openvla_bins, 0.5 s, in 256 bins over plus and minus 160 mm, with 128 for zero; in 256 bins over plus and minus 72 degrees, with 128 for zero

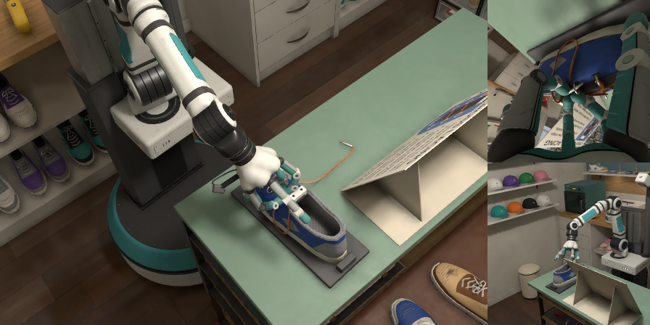R 93 77 1164, 60 61 52, 58 -78 24, 6, tips 0 -11 132, 106 -35 135, 7 9 132, -7 8 132, -107 -35 134. Base. Camera 1114, -8 -58 -81

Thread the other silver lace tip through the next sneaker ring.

129 127 129 128 128 128 20 128 128 128 131 127 127 128 129 128 128 128 128 128 128 128 128 128 128
